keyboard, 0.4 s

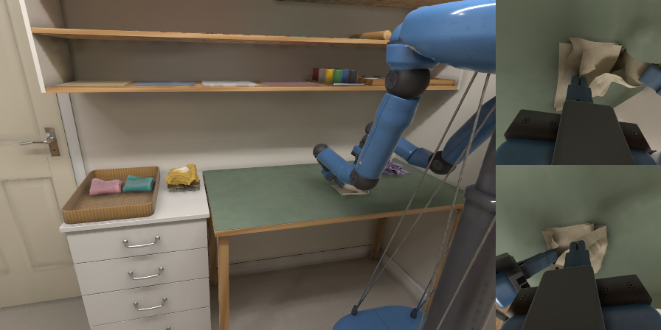R 560 530 1331, -20 97 10, 96 18 21, 2. L 478 590 1275, 57 81 11, 80 -58 16, 2. Base. Camera 620, 1 36 93, 100 -2 0

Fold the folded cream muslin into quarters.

L> a2 s1 z16
